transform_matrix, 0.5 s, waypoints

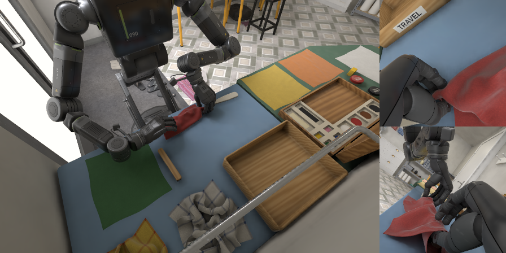R 398 -74 42, -8 70 -71, -9 71 70, 13, tips 15 32 124, 21 61 125, 4 60 125, -13 57 122, -28 59 109. L 381 105 14, 0 0 -100, -98 -21 0, 4, tips 16 -40 122, 21 -57 125, 4 -59 125, -13 -54 122, -28 -56 109. Base. Camera 824 -219 663, -50 28 -82, 52 85 -2
right matrix: -0.993 -0.088 -0.083 0.398 -0.121 0.706 0.698 -0.074 -0.003 0.703 -0.711 0.042; gripper: 0.013; thumb: 0.015 0.032 0.124; index: 0.021 0.061 0.125; middle: 0.004 0.060 0.125; ring: -0.013 0.057 0.122; little: -0.028 0.059 0.109
left matrix: 0.215 -0.977 -0.001 0.381 -0.977 -0.215 0.002 0.105 -0.002 0.001 -1.000 0.014; gripper: 0.004; thumb: 0.016 -0.040 0.122; index: 0.021 -0.057 0.125; middle: 0.004 -0.059 0.125; ring: -0.013 -0.054 0.122; little: -0.028 -0.056 0.109
base: 0.000 0.000 0.000

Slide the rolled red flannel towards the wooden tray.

right matrix: -0.993 -0.086 -0.085 0.399 -0.121 0.712 0.692 -0.076 0.000 0.697 -0.717 0.041; gripper: 0.000; thumb: 0.015 0.039 0.124; index: 0.021 0.052 0.125; middle: 0.004 0.051 0.125; ring: -0.013 0.047 0.122; little: -0.028 0.050 0.109
left matrix: 0.215 -0.977 -0.002 0.381 -0.977 -0.215 0.003 0.105 -0.003 0.002 -1.000 0.013; gripper: 0.000; thumb: 0.016 -0.044 0.121; index: 0.021 -0.053 0.124; middle: 0.004 -0.057 0.124
